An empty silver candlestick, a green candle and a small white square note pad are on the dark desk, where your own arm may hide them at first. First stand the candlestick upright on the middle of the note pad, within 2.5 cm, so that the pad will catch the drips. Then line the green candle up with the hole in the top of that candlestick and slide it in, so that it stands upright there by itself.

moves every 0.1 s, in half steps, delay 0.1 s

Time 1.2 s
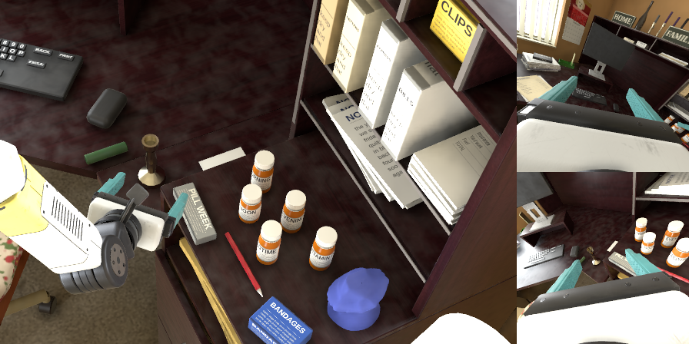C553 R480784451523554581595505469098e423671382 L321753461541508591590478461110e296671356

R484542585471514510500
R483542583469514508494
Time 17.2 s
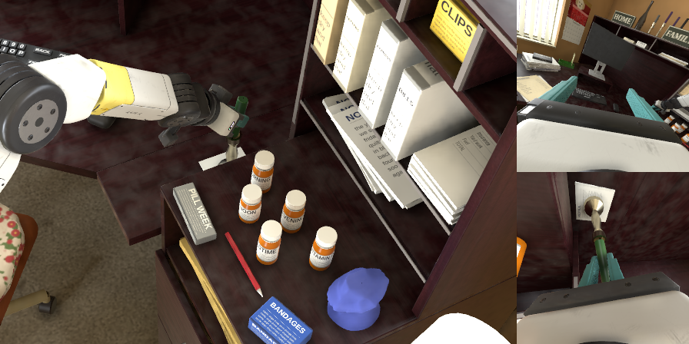C553 R518812513543575551424500565020e439708428 L321753461541508591589478461110e296670356

R502502499503500498500
R499506496508500495500
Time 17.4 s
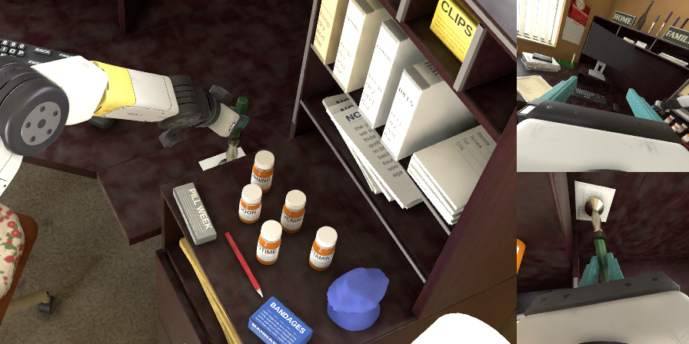C553 R518813513544574551424500565020e440709428 L321753461541508591589478461110e296670356

R496508491512500490500
R493506490517500486500
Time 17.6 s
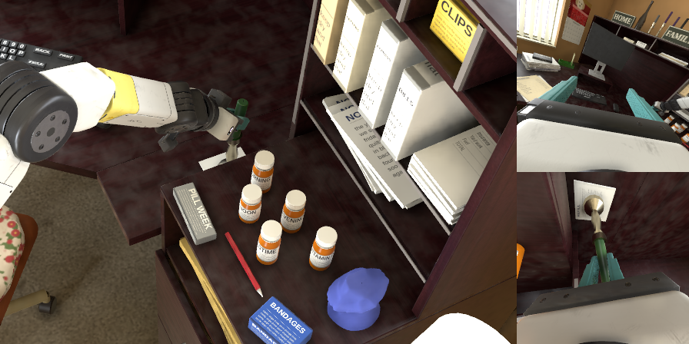C553 R518814513546571553424500565020e443709425 L321753461541508591589478461110e296670356

R493504490519500485500
R495504492517498486500
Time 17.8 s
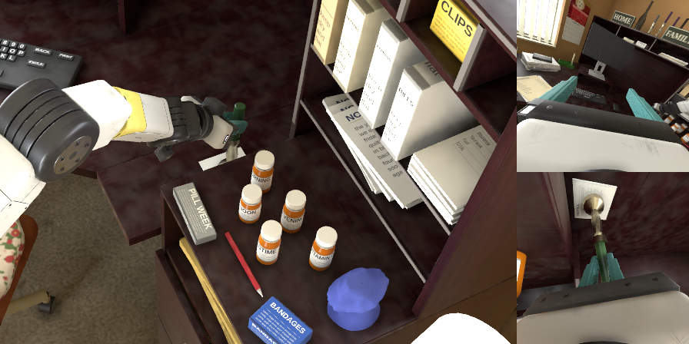C553 R517815512550565558424500565020e450709418 L321753461541508591589478461110e296670356

R495506496514498488500
R496504498510500493500
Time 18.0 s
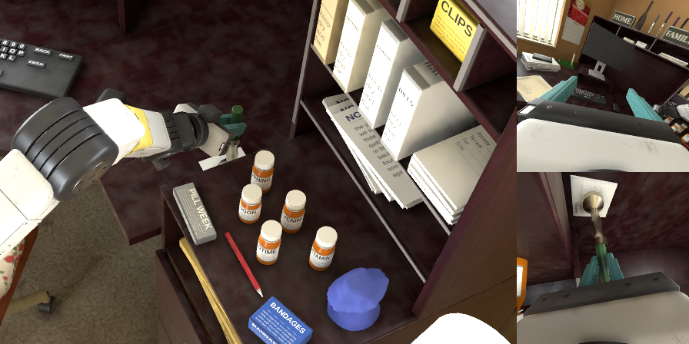C553 R517816511552559562424500565020e457712413 L321753461541508591589478461110e296670356

R498504497
hold
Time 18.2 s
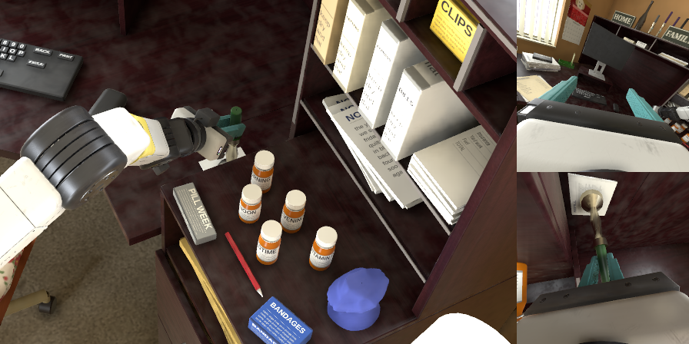C553 R517816511554556563424500565020e460714411 L321753461541508591589478461110e296671356

hold
R499502498498500501523
hold
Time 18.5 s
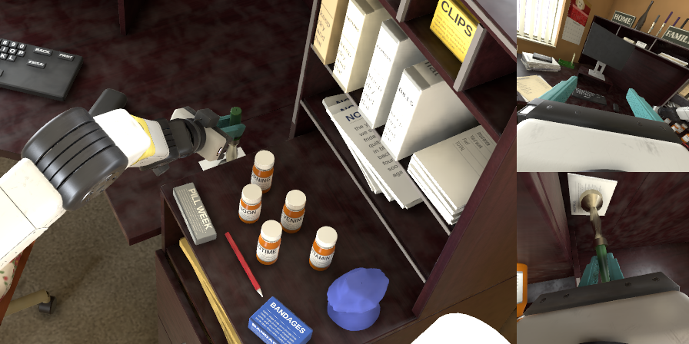C553 R517816511554556563424500565020e460714411 L321753461541508591589478461110e296671356

R498502497500500500500
hold
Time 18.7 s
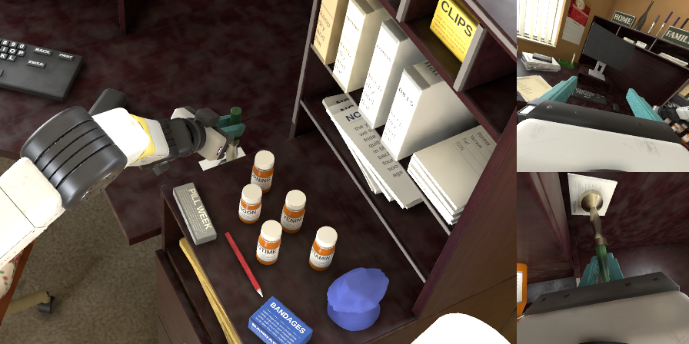C553 R517816512554556563424500565020e460714411 L321753461541508591589478461110e296670356

hold
R501496497
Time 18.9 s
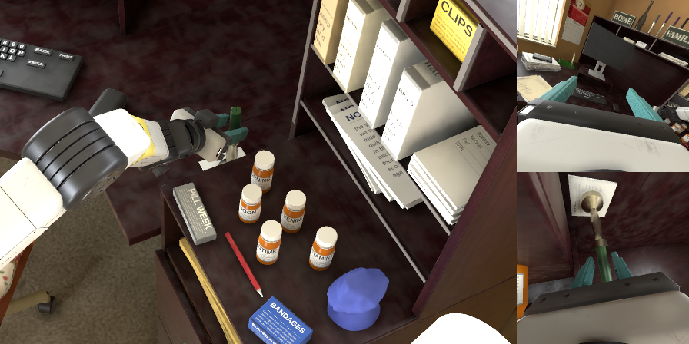C553 R516817511554556563424500565043e460714411 L321753461541508591589478461110e296670356

R495490492e502494492
R484480479
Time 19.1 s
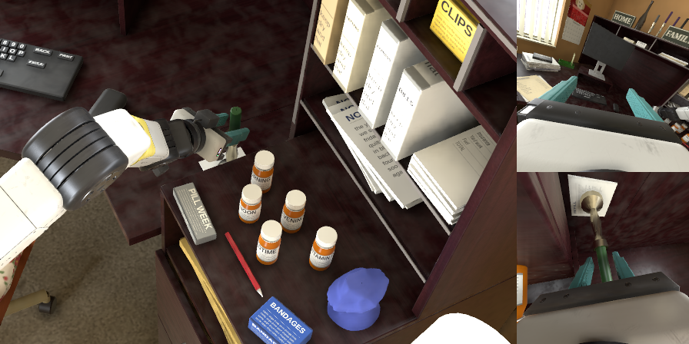C553 R516817511554556563424500565043e460714411 L321753461541508591589478461110e296670356

R471464464500500500518
R458450451
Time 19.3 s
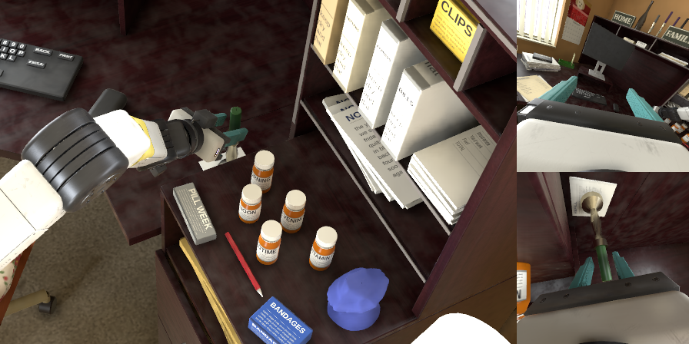C553 R515815510554556563424500565043e460712409 L321753461541508591589478461110e296670356

R454440444500500500540
R455436446500500500540
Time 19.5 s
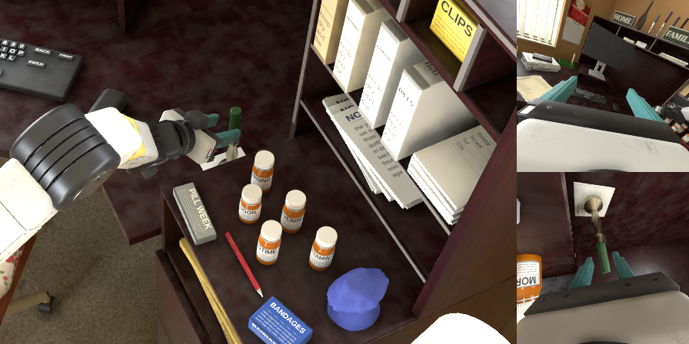C553 R511810505554556563424500565043e457705405 L321753461541508591589478461110e296670356

R462444453500500500540
R472460465500500500540
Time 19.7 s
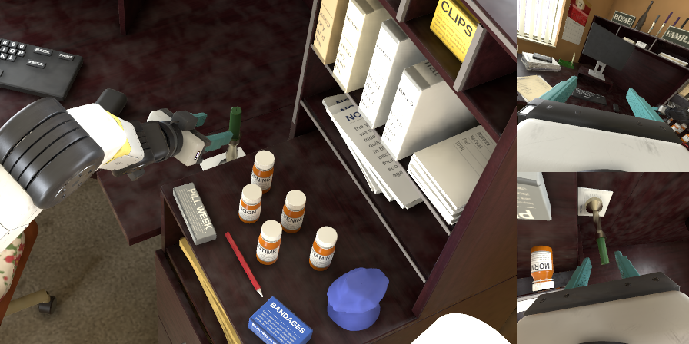C553 R506803499554556563424500565065e453698401 L321753461541508591589478461110e296671356

R485478481500500500527
R495490492
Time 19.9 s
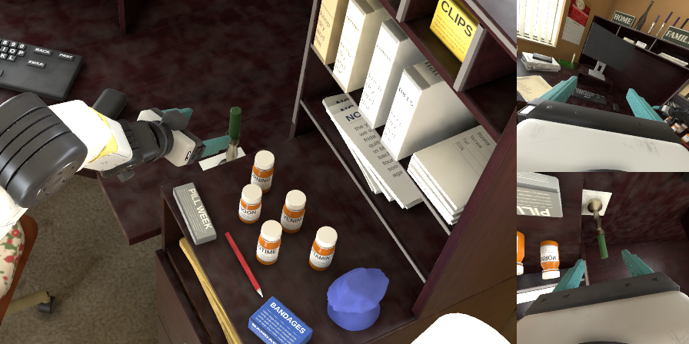C553 R503799495554556563424500565083e450693398 L321753461541508591589478461110e296671356

hold
hold
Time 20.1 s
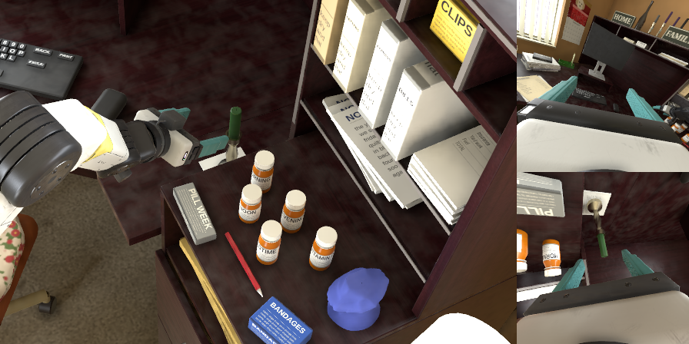C553 R502798494554556563424500565092e449692397 L321753461541508591589478461110e296671356

hold
hold
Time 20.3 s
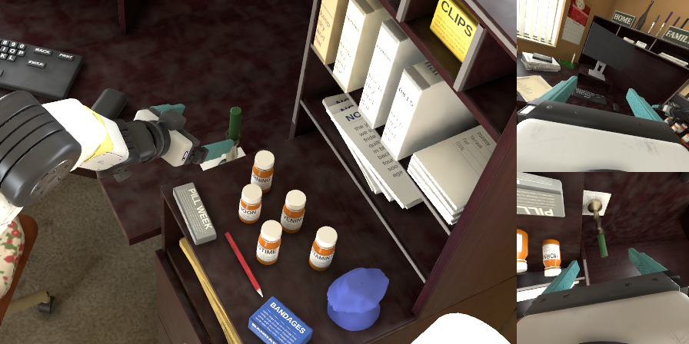C553 R502798494554556563424500565110e449692397 L321753461541508591589478461110e296671356

hold
hold
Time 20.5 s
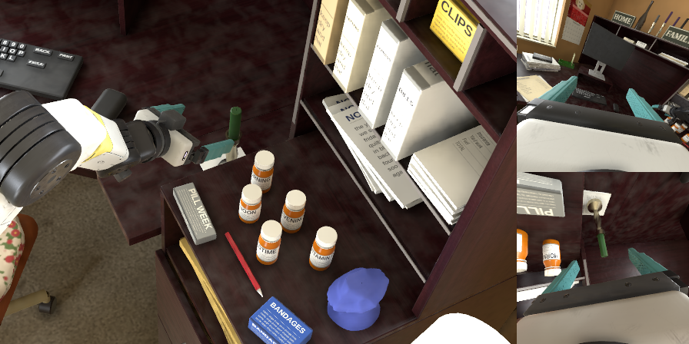C553 R502798494554556563424500565110e449692397 L321753461541508591589478461110e296671356

hold
hold
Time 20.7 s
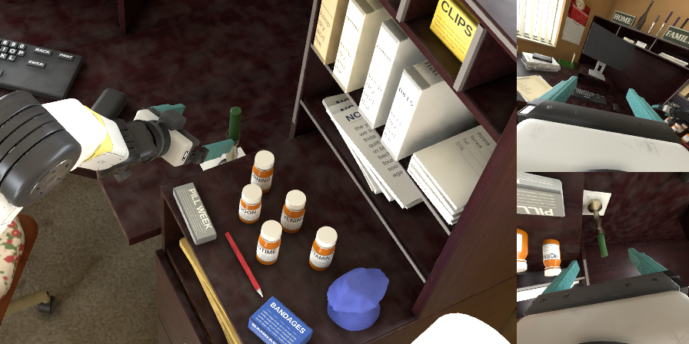C553 R502798494554556563424500565110e449692397 L321753461541508591589478461110e296671356

hold
hold
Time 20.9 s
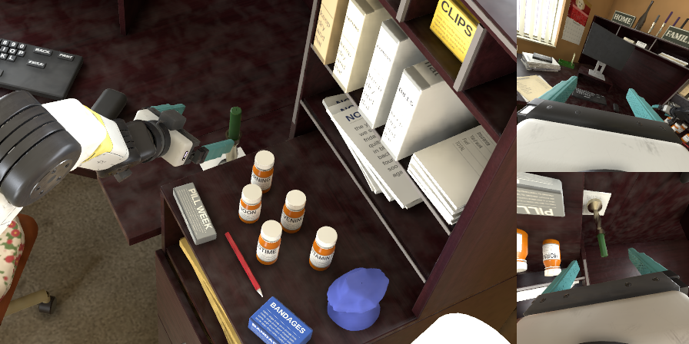C553 R502798494554556563424500565110e449692397 L321753461541508591589478461110e296670356

done
